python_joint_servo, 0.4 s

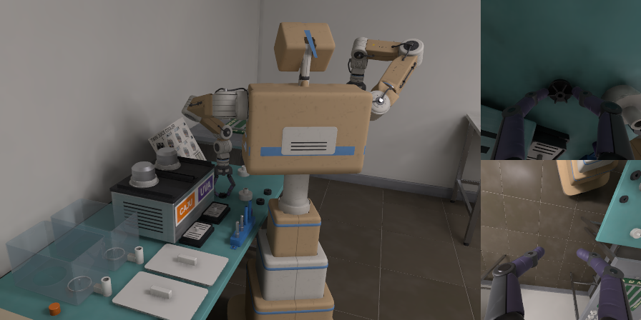R joints 146 44 -120 115 -84 33 81, 350 -329 422, 9 -2 -100, 30 95 1, 52, tips 0 -35 146, 0 34 146. L joints 77 28 -123 85 -53 -4 -117, 339 267 17, -10 -1 -99, 8 -100 0, 37, tips 0 26 146, 0 -28 146. Torso joints 536. Base. Camera -1353 368 868, 92 -10 -37, -10 -100 3
right.servo_j([2.550, 0.766, -2.099, 2.008, -1.459, 0.583, 1.405])
right.gripper.move(0.052)
right.move_thumb(0.000, -0.035, 0.146)
right.move_index(0.000, 0.034, 0.146)
left.servo_j([1.350, 0.483, -2.145, 1.477, -0.920, -0.061, -2.050])
left.gripper.move(0.037)
left.move_thumb(0.000, 0.026, 0.146)
left.move_index(0.000, -0.028, 0.146)
torso.move(0.536)
base.move(0.000, 0.000, 0.000)

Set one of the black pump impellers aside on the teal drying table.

right.servo_j([2.549, 0.766, -2.100, 2.006, -1.459, 0.583, 1.404])
left.servo_j([1.339, 0.485, -2.135, 1.471, -0.921, -0.069, -2.058])
left.gripper.move(0.046)
left.move_thumb(0.000, 0.031, 0.146)
left.move_index(0.000, -0.033, 0.146)
